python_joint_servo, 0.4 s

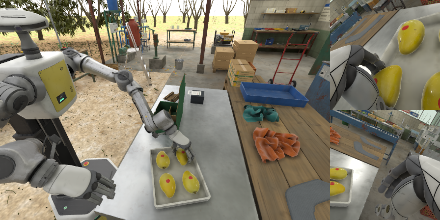R joints -21 66 28 136 49 -63 52, 482 -522 242, 32 15 -93, 91 -33 26, 20, tips 16 32 134, 25 69 135, 7 68 135, -11 43 71. L joints 84 -3 -104 44 60 -27 59, 759 -238 32, 10 -7 -99, -81 57 -12, 67, tips 12 -9 134, 26 -94 135, 7 -90 135, -11 -47 60. Torso joints 720. Base. Camera 651 -770 679, 3 84 -55, 100 -4 -1
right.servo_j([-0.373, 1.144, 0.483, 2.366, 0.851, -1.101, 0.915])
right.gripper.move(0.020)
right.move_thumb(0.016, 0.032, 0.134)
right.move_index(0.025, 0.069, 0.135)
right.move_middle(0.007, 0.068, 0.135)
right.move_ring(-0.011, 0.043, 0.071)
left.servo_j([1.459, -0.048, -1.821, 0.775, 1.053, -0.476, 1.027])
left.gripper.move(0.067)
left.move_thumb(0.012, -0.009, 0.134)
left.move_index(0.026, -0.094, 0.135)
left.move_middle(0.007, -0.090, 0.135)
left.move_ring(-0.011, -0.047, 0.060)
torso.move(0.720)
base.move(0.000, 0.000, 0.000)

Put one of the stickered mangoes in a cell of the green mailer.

right.servo_j([-0.374, 1.143, 0.483, 2.367, 0.850, -1.101, 0.915])
right.move_index(0.025, 0.070, 0.135)
left.servo_j([1.552, 0.079, -1.761, 1.006, 1.004, -0.576, 1.112])
left.gripper.move(0.052)
left.move_thumb(0.011, -0.022, 0.133)
left.move_index(0.025, -0.087, 0.135)
left.move_middle(0.007, -0.083, 0.134)
